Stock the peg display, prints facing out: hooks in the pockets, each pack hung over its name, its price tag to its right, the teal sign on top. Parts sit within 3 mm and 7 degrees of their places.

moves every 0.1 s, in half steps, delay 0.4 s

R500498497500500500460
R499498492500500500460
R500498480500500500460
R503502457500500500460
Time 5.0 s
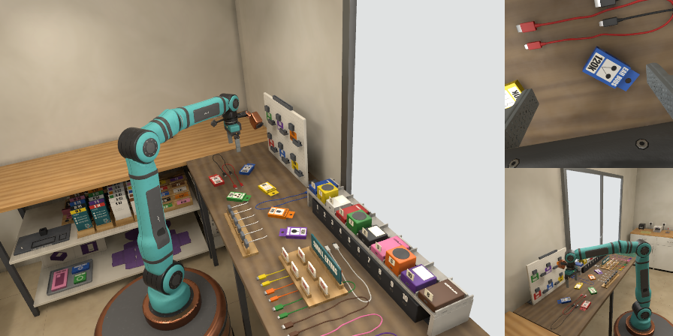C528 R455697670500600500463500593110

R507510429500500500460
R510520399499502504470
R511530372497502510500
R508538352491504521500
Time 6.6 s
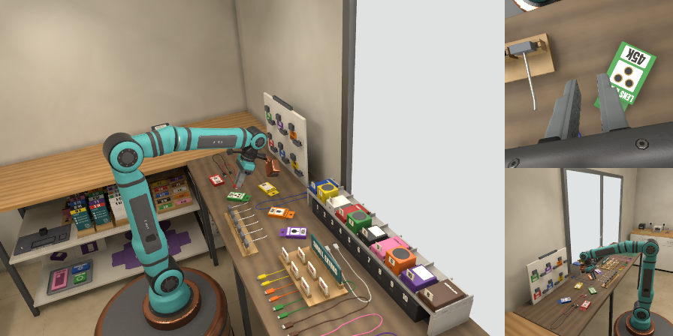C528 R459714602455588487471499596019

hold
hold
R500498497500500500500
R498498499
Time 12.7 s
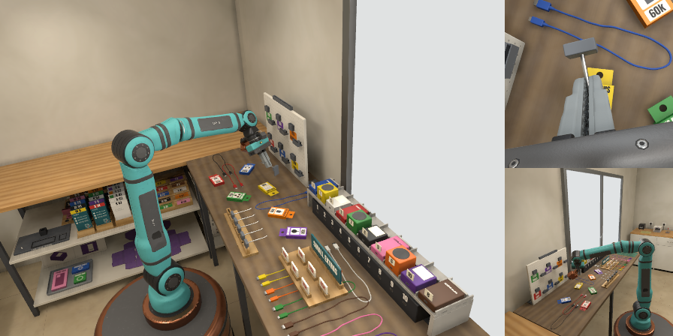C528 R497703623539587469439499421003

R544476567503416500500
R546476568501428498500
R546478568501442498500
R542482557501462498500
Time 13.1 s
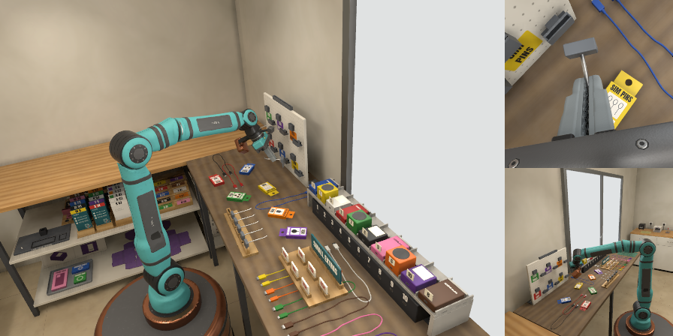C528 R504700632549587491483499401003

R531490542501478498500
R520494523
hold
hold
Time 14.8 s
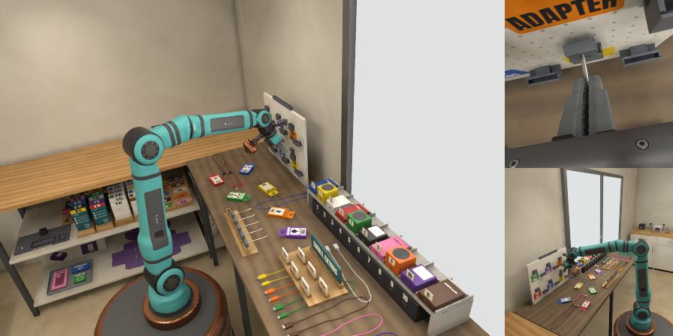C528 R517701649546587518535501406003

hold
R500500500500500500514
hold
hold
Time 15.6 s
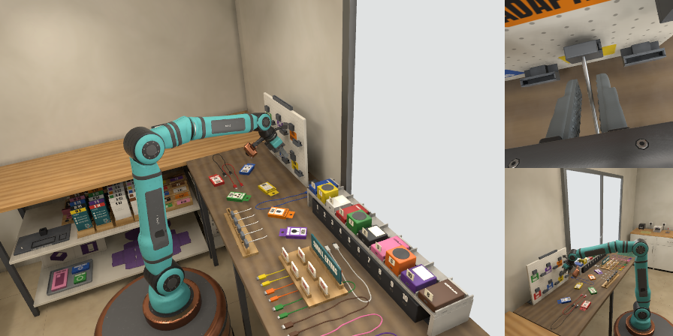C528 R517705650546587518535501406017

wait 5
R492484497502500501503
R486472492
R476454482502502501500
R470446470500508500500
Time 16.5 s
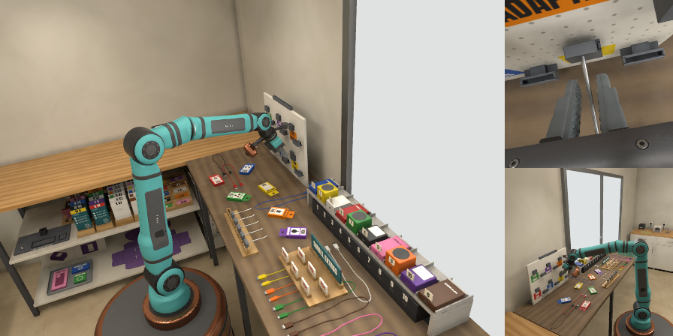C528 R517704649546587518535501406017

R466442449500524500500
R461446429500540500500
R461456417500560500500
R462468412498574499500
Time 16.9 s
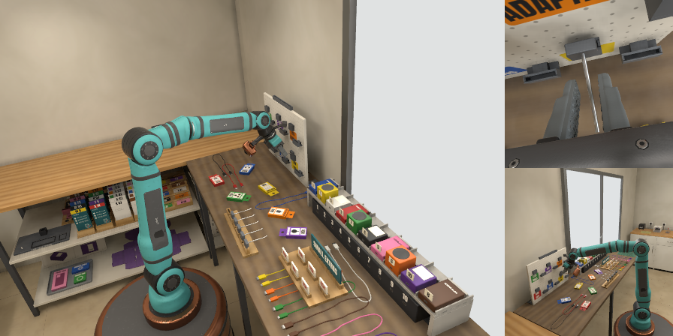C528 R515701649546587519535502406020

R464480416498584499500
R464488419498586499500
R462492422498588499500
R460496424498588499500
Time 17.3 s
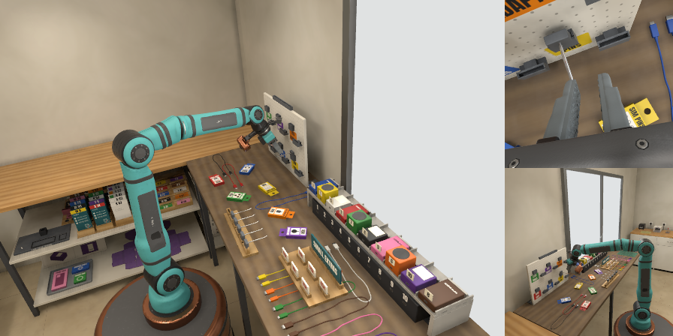C528 R510693639548587510517502402020

R459502425498588499500
R458506427498588499500
R455510427498586499500
R454512429498586499500
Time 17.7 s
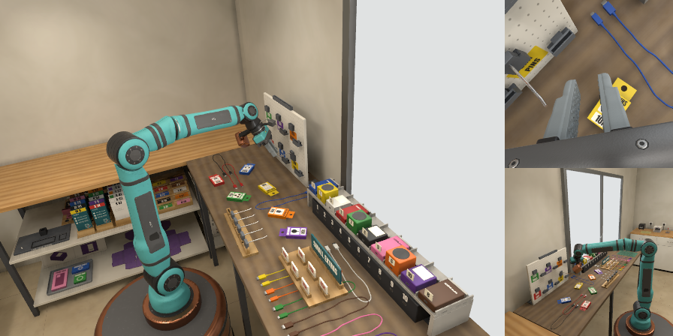C528 R504691626548587487472501404020

R453516430500586500500
R451518432499588502500
R451520436499588502500
R452522438499588502500
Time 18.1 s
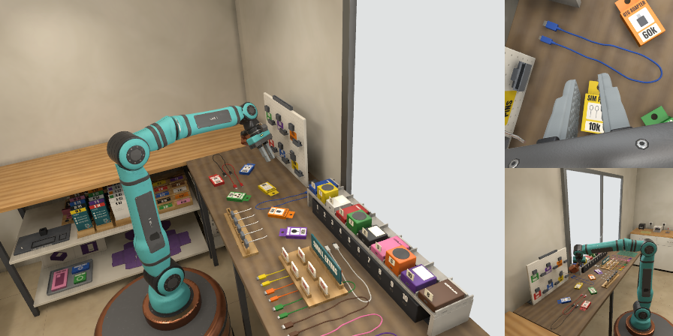C528 R498692615537586466430501428020

R451524439497586500500
R451524442499586502500
R451526442499586502500
R452528445499588502500
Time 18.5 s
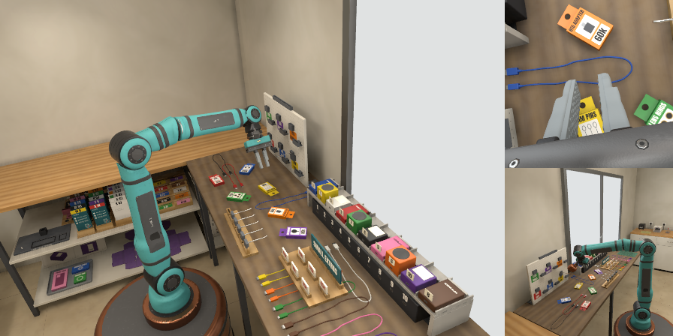C528 R490695604517586452405501469020

R453530446499588502500
R454530449499588502500
R455530450499586502500
R455532450500586500500
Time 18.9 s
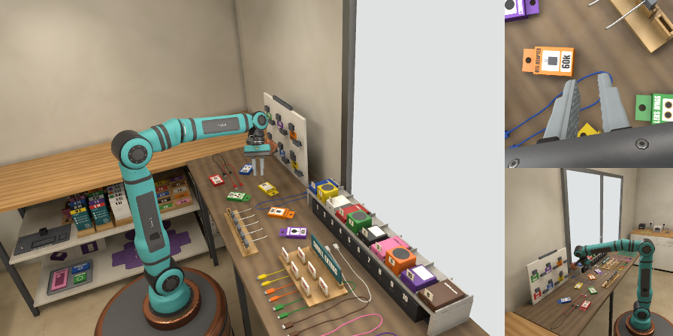C528 R483699595492586450401501517020

R455534447500584500500
R456540443500580500500
R457544441499568502500
R461548442499552502500
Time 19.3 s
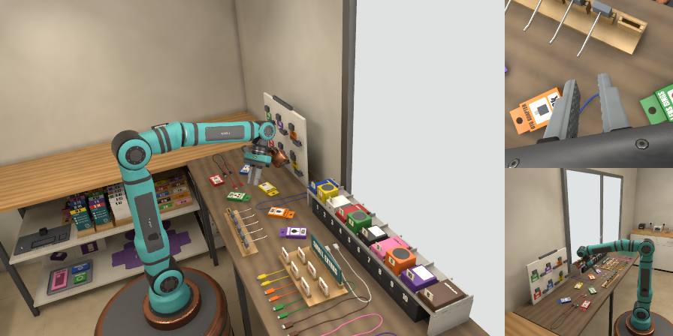C528 R475704587469586459421500561020

R468544453500534500500
R476534466
R486520482
R493510492
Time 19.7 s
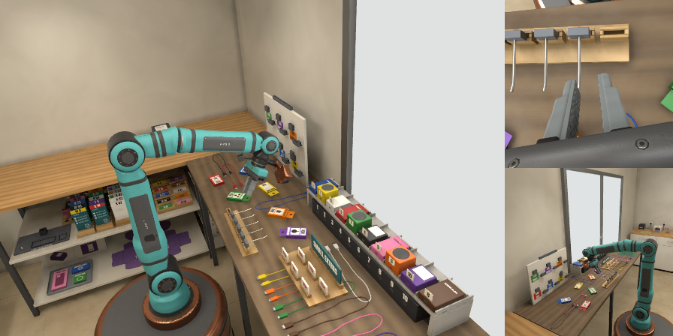C528 R468711578454585477455500590020

hold
hold
hold
hold
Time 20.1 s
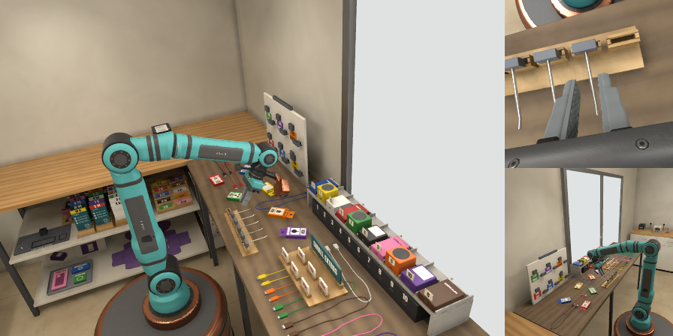C528 R464717572450585484470500595020

hold
hold
R499500502
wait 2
R494508501
R491518498
R487536497
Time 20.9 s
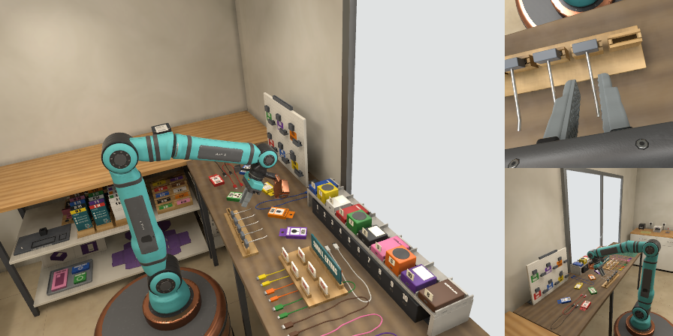C528 R464718572451585484469500595020

R484548498
R484550498
R487542497
R492524497
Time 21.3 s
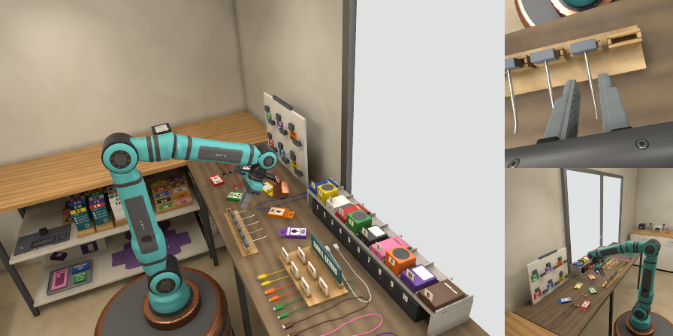C528 R463719572451585484469500595020

hold
R497502498
hold
hold
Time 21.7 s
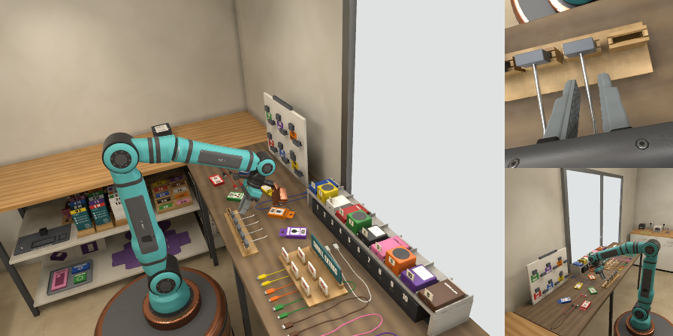C528 R461727571450585484469500595020

R499498502500502500480
hold
hold
R498498499
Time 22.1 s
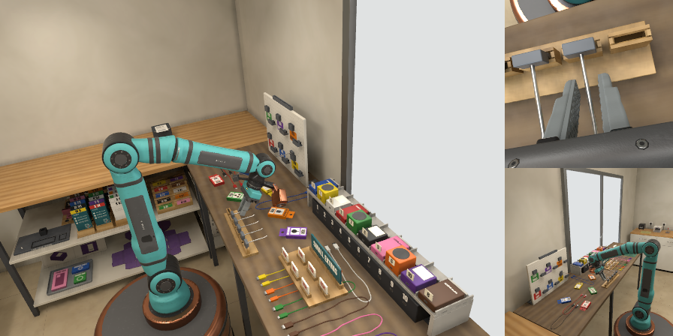C528 R461728571451585484469500595020

hold
hold
R498486499
R498472499
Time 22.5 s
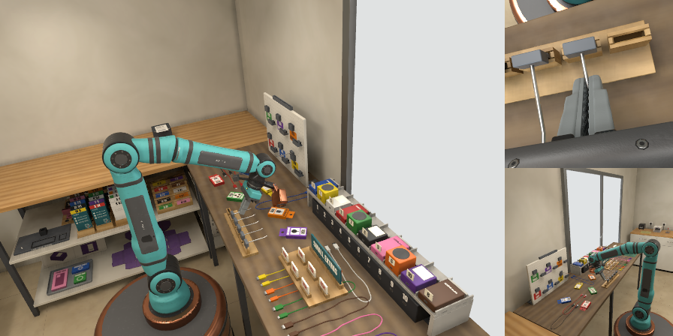C528 R461728571450585484470500595003

R497450500
R498432503500498500500
R499420514500494500500
R505416529500488500500
R511418554500472500500
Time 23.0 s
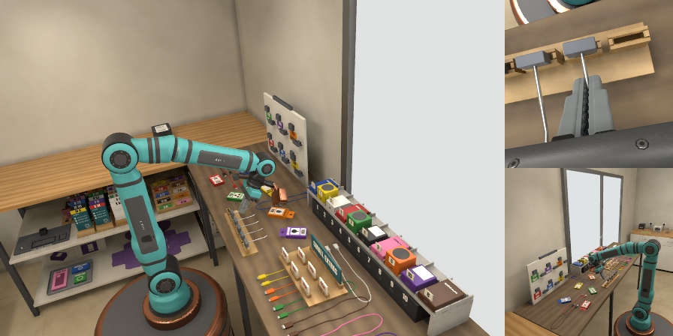C528 R461726571450585484470500595003

R520422576500456500500
R524432587500436500500
R525444588500424500500
R528458585502418501500
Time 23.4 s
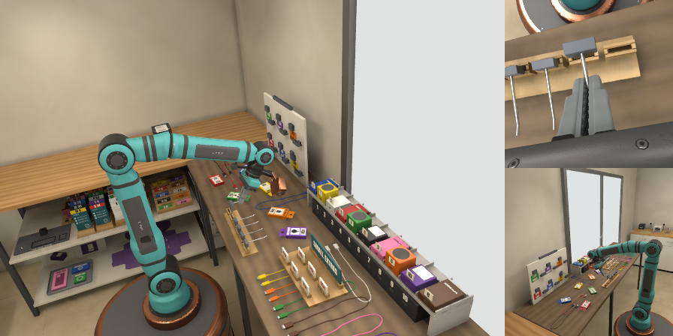C528 R462714574451586482466500594003

R530466582502416501500
R532470580502414501500
R533474581500414500500
R535476583500412500500
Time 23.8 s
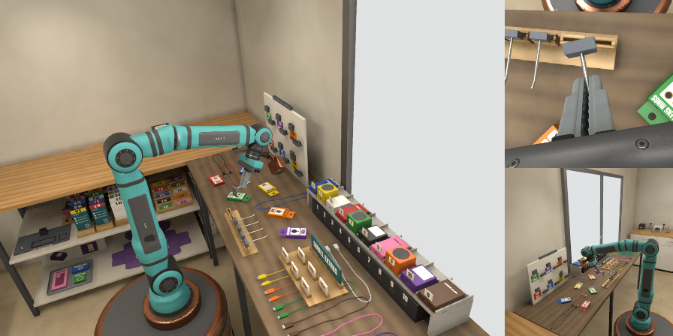C528 R466703587461586467436501577003

R535480585501414498500
R535482585501414498500
R535484588503414500500
R537484589502412501500
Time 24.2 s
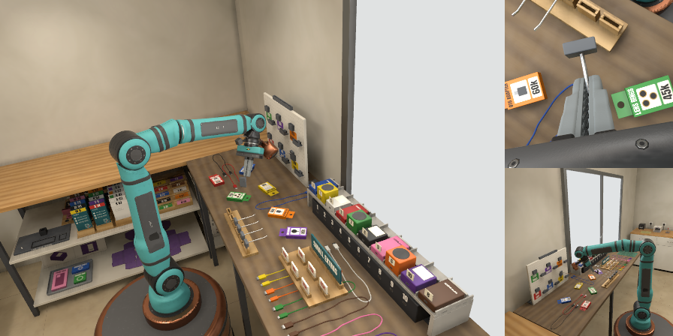C528 R471699600480586452408500539003

R537486589500412500500
R537488592500412500500
R537490592501414498500
R536490594503414500500
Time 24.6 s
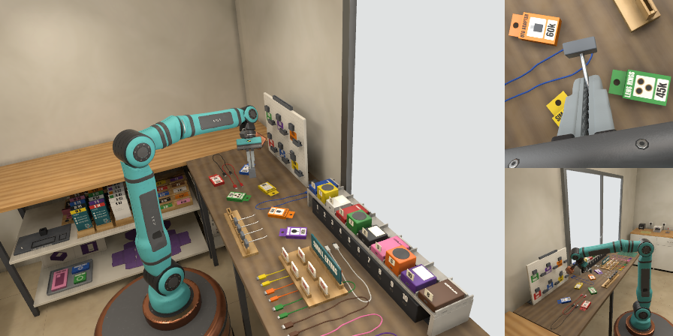C528 R477696614504586449400500492003

R536492594503414500500
R534494597502412501500
R534494597500412500500
R531494597500412500500
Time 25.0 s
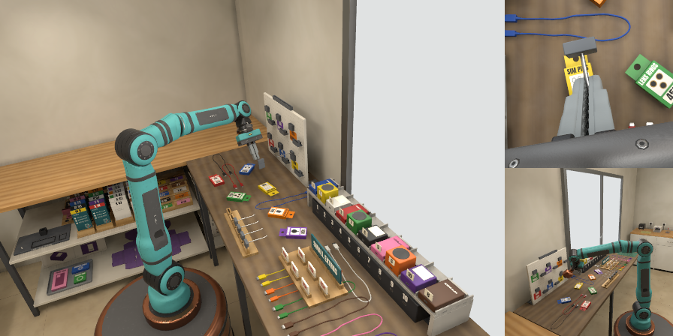C528 R483695629527586457416499446003

R530494599503412500500
R530494599503412500500
R530496602503414500500
R532498609502416501500
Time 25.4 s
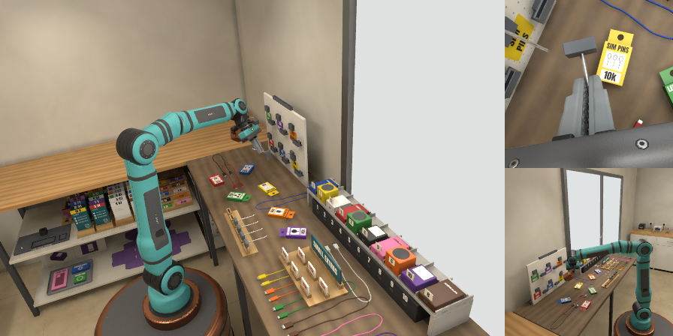C528 R489694645543586474451499413003

R533500614502422501500
R534502613502436501500
R534504603501454498500
R531506577501474498500
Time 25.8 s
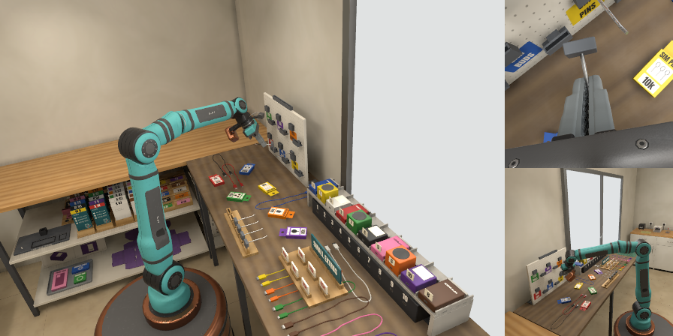C528 R494694661550587498497499400003

R526508551501486498500
R517506523
hold
hold
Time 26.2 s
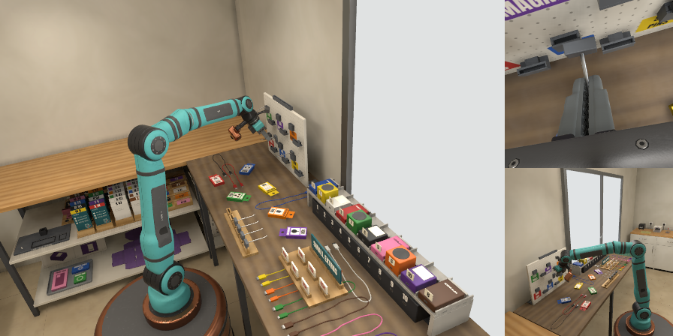C528 R499695679547587515531499405003

hold
hold
hold
hold
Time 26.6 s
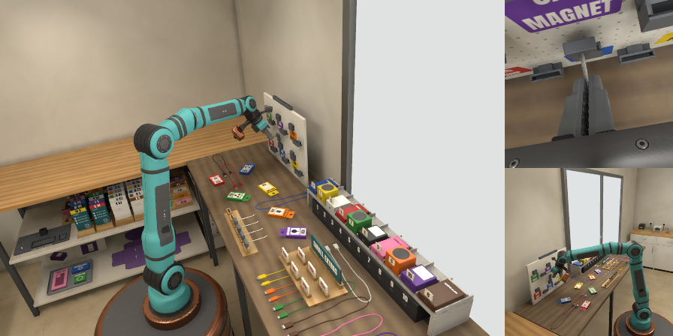C528 R502696684547587517535499406003

hold
R498496496
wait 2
R506500499499500502500
R510506500498502503500
R510516500496502505500
R506522499
R501528498
R500530497
R500530497
